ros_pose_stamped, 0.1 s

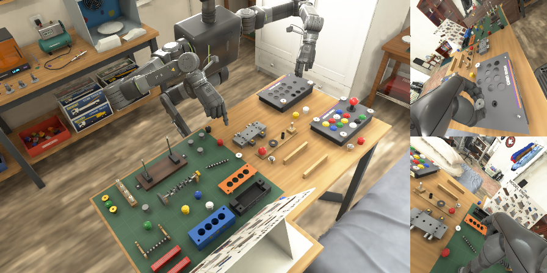R 426 -299 993, 0 0 -100, 100 1 0, 72, tips 15 -12 123, 15 105 124, 6 44 74, -10 40 66, -21 39 59. L 395 246 903, 1 0 -100, -44 90 -1, 17, tips 16 -30 124, 24 -62 125, 6 -62 125, -10 -42 56, -22 -42 51. Base. Camera 1110 -813 1735, -59 39 -70, 63 77 -10
right_pose: {position: {x: 0.4264, y: -0.2992, z: 0.9934}, orientation: {x: 0.705, y: 0.709, z: 0.003, w: 0.000}}
right_gripper: {position: 0.0720}
right_thumb: {thumb_x: 0.0150, thumb_y: -0.0124, thumb_z: 0.1229}
right_index: {index_x: 0.0151, index_y: 0.1055, index_z: 0.1237}
right_middle: {middle_x: 0.0063, middle_y: 0.0437, middle_z: 0.0740}
right_ring: {ring_x: -0.0100, ring_y: 0.0402, ring_z: 0.0661}
right_little: {little_x: -0.0211, little_y: 0.0389, little_z: 0.0595}
left_pose: {position: {x: 0.3945, y: 0.2463, z: 0.9032}, orientation: {x: -0.226, y: 0.974, z: -0.002, w: 0.003}}
left_gripper: {position: 0.0168}
left_thumb: {thumb_x: 0.0155, thumb_y: -0.0304, thumb_z: 0.1239}
left_index: {index_x: 0.0237, index_y: -0.0622, index_z: 0.1252}
left_middle: {middle_x: 0.0060, middle_y: -0.0623, middle_z: 0.1254}
left_ring: {ring_x: -0.0101, ring_y: -0.0422, ring_z: 0.0563}
left_little: {little_x: -0.0218, little_y: -0.0415, little_z: 0.0508}
base: {forward: 0.0000, left: 0.0000, turn_left: 0.000}

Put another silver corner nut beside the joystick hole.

right_pose: {position: {x: 0.4261, y: -0.2991, z: 0.9937}, orientation: {x: 0.705, y: 0.709, z: 0.003, w: 0.000}}
right_gripper: {position: 0.0719}
right_thumb: {thumb_x: 0.0149, thumb_y: -0.0125, thumb_z: 0.1232}
right_index: {index_x: 0.0149, index_y: 0.1054, index_z: 0.1240}
right_middle: {middle_x: 0.0063, middle_y: 0.0430, middle_z: 0.0739}
right_ring: {ring_x: -0.0099, ring_y: 0.0403, ring_z: 0.0663}
right_little: {little_x: -0.0214, little_y: 0.0389, little_z: 0.0593}
left_pose: {position: {x: 0.3506, y: 0.2574, z: 0.8988}, orientation: {x: -0.243, y: 0.970, z: -0.001, w: -0.002}}
left_gripper: {position: 0.0022}
left_thumb: {thumb_x: 0.0167, thumb_y: -0.0467, thumb_z: 0.1187}
left_index: {index_x: 0.0224, index_y: -0.0538, index_z: 0.1229}
left_middle: {middle_x: 0.0055, middle_y: -0.0541, middle_z: 0.1218}
left_ring: {ring_x: -0.0107, ring_y: -0.0426, ring_z: 0.0559}
left_little: {little_x: -0.0213, little_y: -0.0411, little_z: 0.0515}
base: {forward: -0.0001, left: -0.0002, turn_left: 0.000}
